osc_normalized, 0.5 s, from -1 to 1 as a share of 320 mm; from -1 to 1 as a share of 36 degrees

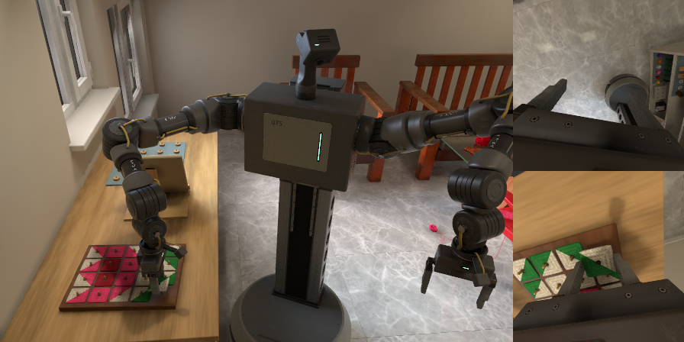R 540 -277 67, 0 0 -100, 94 35 0, 55. L 447 482 230, 0 0 -100, 0 -100 0, 110. Base. Camera 1224 287 947, -80 -31 -51, -36 93 1

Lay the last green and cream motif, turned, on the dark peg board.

[0.008, 0.027, -0.011, -0.005, 0.002, 0.056, 0.27, 0.000, 0.000, 0.000, 0.000, 0.000, 0.000, -1.00, 0.000, 0.000, 0.000]
